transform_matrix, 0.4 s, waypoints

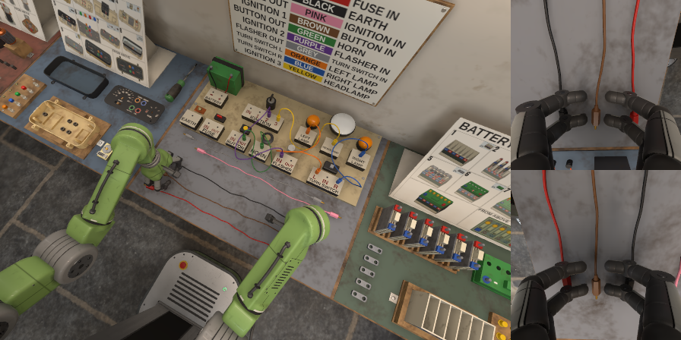R 456 -272 8, -4 0 -100, 100 0 -4, 22, tips 18 -19 131, 18 19 131, -18 19 131, -18 -19 131. L 455 175 8, 0 0 -100, -100 5 0, 22, tips 18 19 131, 18 -19 130, -18 -19 130, -18 19 130. Base. Camera 361 -210 790, 29 16 -94, 46 -89 -1
right matrix: -0.001 0.999 -0.035 0.456 1.000 0.001 0.002 -0.272 0.002 -0.035 -0.999 0.008; gripper: 0.022; thumb: 0.018 -0.019 0.131; index: 0.018 0.019 0.131; middle: -0.018 0.019 0.131; ring: -0.018 -0.019 0.131
left matrix: -0.047 -0.999 -0.002 0.455 -0.999 0.047 0.000 0.175 0.000 0.002 -1.000 0.008; gripper: 0.022; thumb: 0.018 0.019 0.131; index: 0.018 -0.019 0.130; middle: -0.018 -0.019 0.130; ring: -0.018 0.019 0.130
base: 0.000 0.000 0.000

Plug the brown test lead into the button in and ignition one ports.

right matrix: -0.001 0.999 -0.034 0.456 1.000 0.001 0.002 -0.272 0.002 -0.034 -0.999 -0.001; thumb: 0.018 -0.020 0.131
left matrix: -0.049 -0.999 0.003 0.454 -0.999 0.049 0.000 0.175 0.000 -0.003 -1.000 -0.002; gripper: 0.023; thumb: 0.018 0.019 0.130; index: 0.018 -0.020 0.130
